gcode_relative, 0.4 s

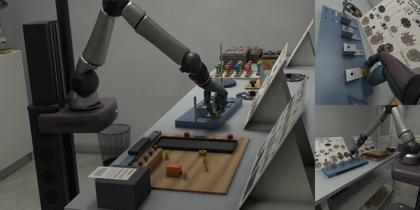R 571 34 54, -2 0 -100, 78 63 -2, 16, tips 9 29 124, 25 58 125, 7 63 125, -10 40 58, -21 41 53. Base. Camera 717 -1793 568, -19 95 -25, 98 18 -6

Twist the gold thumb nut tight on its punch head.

G91 G1 X0.2 Y0.6 Z-0.3 A0.0 B-0.5 C-4.7 S0.2
M100 (thumb) 0.8 2.2 -1.1
M100 (middle) -0.8 -3.0 -1.5
M100 (ring) -1.0 0.8 -0.5
M100 (little) -0.3 1.0 -1.0
M100 (base) -0.1 0.0 0.0
